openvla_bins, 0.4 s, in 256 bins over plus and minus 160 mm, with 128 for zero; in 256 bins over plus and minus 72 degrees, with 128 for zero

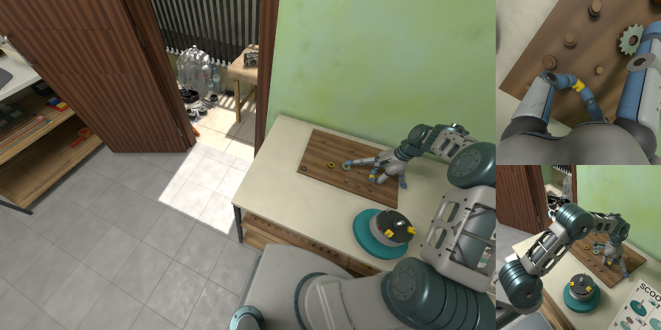R 547 47 828, -9 52 85, 43 -75 51, 15, tips 0 -17 158, 121 0 141, 0 17 158, -121 0 141. Base. Camera 1543, 0 -56 -83

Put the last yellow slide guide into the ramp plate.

119 132 92 128 113 106 0 128 128 128 128 128 128 128 128 128 128 128 128 128 128 128
